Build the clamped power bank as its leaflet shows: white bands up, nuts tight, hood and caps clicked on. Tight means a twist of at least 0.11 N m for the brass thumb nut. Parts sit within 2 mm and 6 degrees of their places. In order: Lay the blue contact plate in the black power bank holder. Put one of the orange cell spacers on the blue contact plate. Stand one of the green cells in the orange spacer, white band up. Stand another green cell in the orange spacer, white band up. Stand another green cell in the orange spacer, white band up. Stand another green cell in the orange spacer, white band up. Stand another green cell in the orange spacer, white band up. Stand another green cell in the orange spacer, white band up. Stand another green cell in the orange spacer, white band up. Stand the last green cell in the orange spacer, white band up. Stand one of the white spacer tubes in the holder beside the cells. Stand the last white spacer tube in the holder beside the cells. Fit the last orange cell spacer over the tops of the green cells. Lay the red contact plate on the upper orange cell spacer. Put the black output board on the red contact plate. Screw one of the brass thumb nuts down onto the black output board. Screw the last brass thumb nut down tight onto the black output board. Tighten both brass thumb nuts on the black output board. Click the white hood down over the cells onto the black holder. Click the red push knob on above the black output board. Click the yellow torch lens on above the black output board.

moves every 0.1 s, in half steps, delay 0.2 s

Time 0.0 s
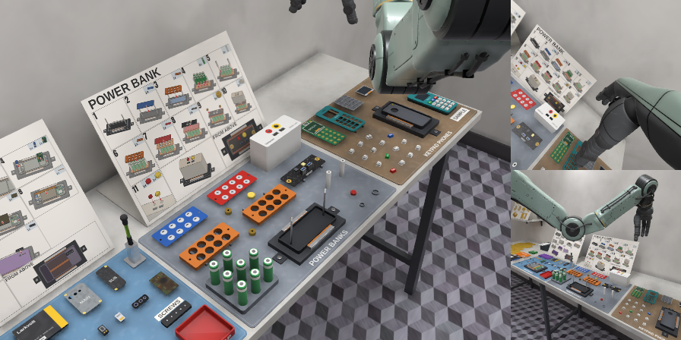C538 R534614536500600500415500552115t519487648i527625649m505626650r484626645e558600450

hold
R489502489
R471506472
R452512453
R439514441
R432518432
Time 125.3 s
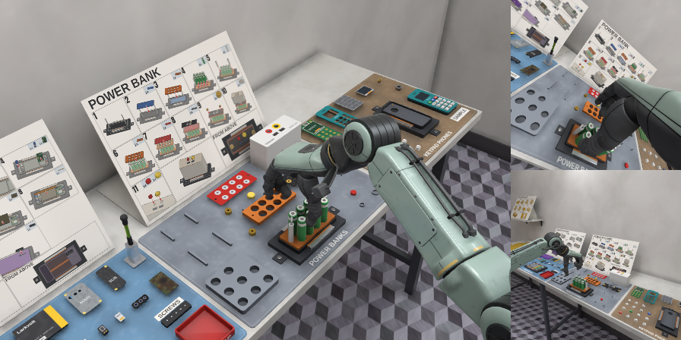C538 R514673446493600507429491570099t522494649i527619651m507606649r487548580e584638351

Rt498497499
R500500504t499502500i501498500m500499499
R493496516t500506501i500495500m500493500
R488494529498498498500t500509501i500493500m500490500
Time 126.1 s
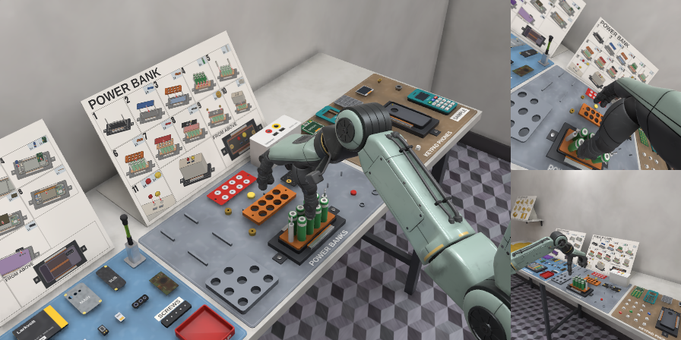C538 R511673455495600504429493570089t520503649i530611650m508609650r487548580e579638359

R486508537498498498500t500511500i500490500m500489500
R486508537498498498500t500504500i500490500m500495500
R486508537498498498500t500503500i500495500m500496500
R486508537498500498500t500503500i500495500
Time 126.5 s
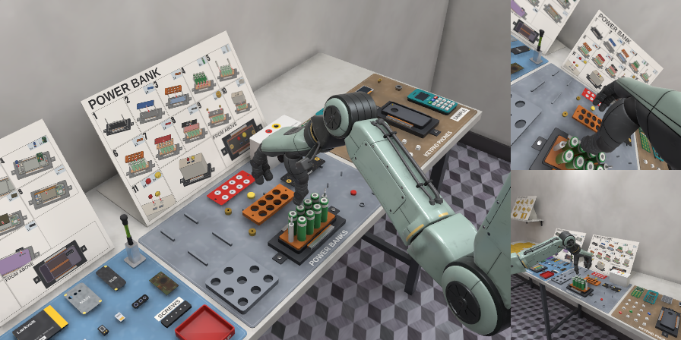C538 R508675462497600503427496569068t520513649i530601650m508598650r487548580e574637368

R486512537498500498500t500503500i500499500m500498500
R488516535t499500500i500499500
R488522531498500498500t499500500i500499500
R490528528t500506499i500496500m500496499r500500499
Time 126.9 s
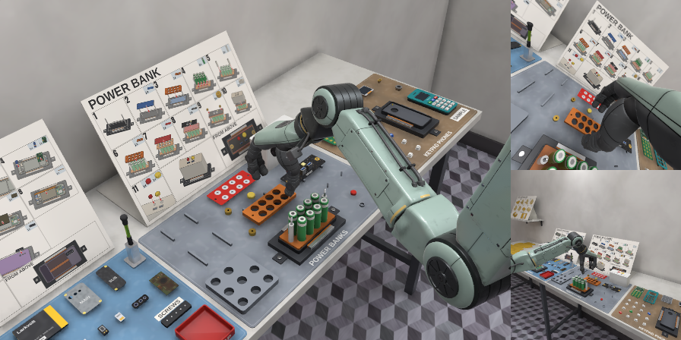C538 R505678470498600501427498568063t520515649i531598650m508597650r487548580e570635377

R491540524500498500500t500501500i500499500m500500499r500500501
R493550518500498500500i500499500m500501500r500500501
R495542510
R498530502
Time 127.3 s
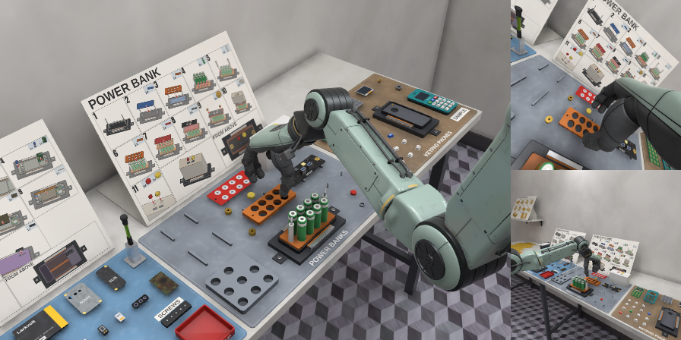C538 R503686475499600499426500568060t519517649i531596650m508596649r487548580e568634382

R500516498r500500499
hold
hold
hold
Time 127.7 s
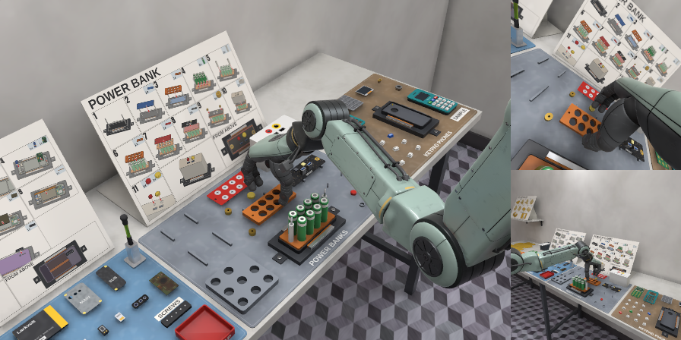C538 R503691476499600499426500568061t519516649i531596650m508596650r487548580e568634382

R498514500
R496528498500500498500
R498528498
R500522498
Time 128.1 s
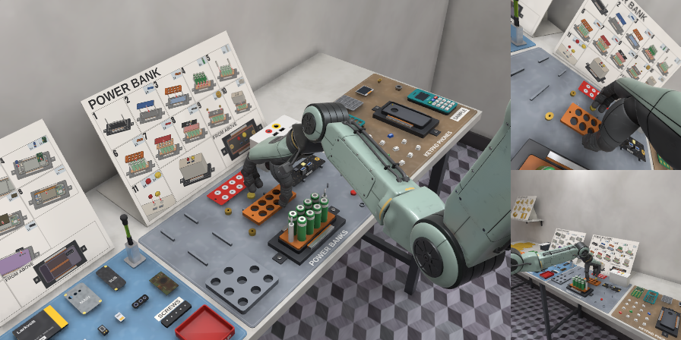C538 R503694475500600499426500568061t519516649i531596650m508596650r487548579e568634382

R500518498
R500514500
hold
hold
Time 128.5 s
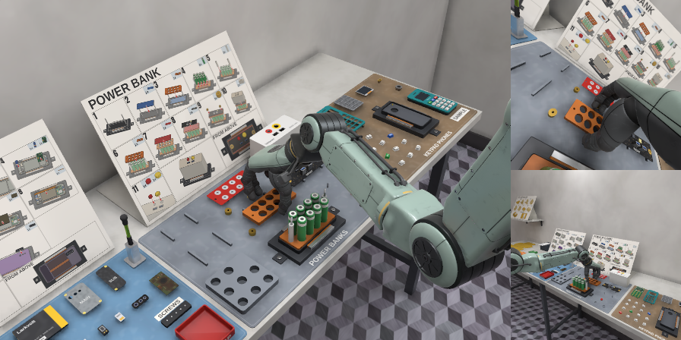C538 R503698475500600499426500568061t519516649i531596650m508596650r487548579e567634382

Rt500502500i500498500m500498500
Rt500505500i500495500m500495500
hold
Rt500505500i500495500m500495500
Rt500504500i500495500m500495500
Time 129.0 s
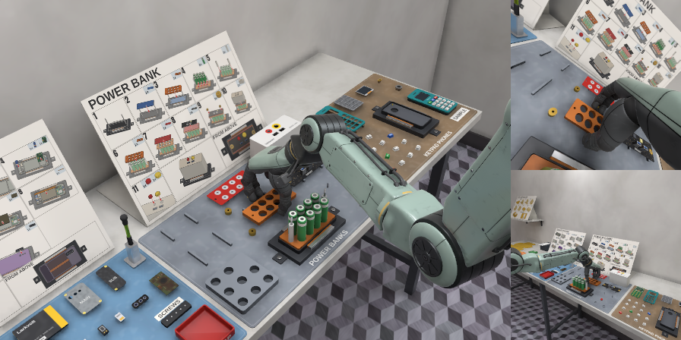C538 R503698475500600500426500568055t519519649i531593650m508593650r487548579e568634382

Rt500504500i500495500m500495500
Rt500501500i500499500m500499500
Rt501507499i500498499m500498499r500500499
Rt501513498i500496499m500496499r500500496
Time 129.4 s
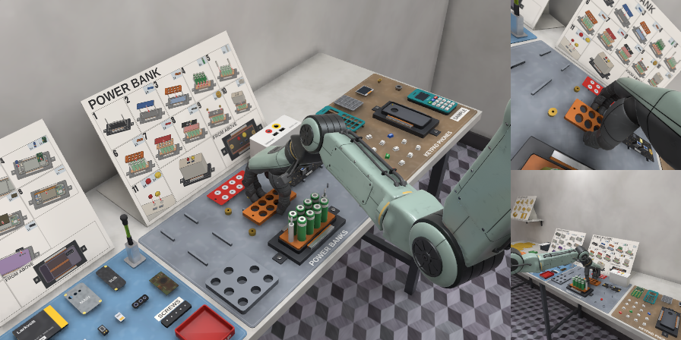C538 R503698475500600500426500568050t519521649i531589650m508589650r487548579e568634382

Rt501516497i499493499m500494498
Rm500493498r500500496
R500492500t501516497i499491499m500491498r500500497
R500480500r500500497
